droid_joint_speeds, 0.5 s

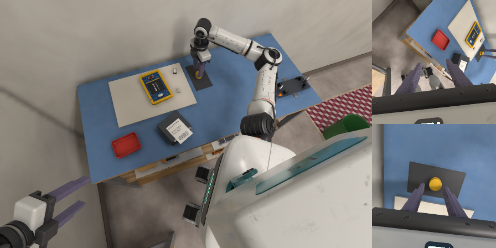R joints 127 92 -117 91 -91 100 -43, 356 -575 909, 0 0 -100, -68 73 0, 54. L joints 114 40 -84 76 -54 94 -133, 499 140 1131, 1 -50 -86, 2 -86 50, 70. Torso joints 295. Base. Camera 217 52 1675, 11 -37 -92, -94 -33 1

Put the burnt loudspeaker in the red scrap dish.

[-0.25, -0.58, 0.01, -0.37, 0.27, -0.23, -0.99, 0.60, 0.00, 0.00, 0.00, 0.01, 0.00, 0.00, 0.00, 0.46, 0.000, 0.000, 0.000, 0.000]
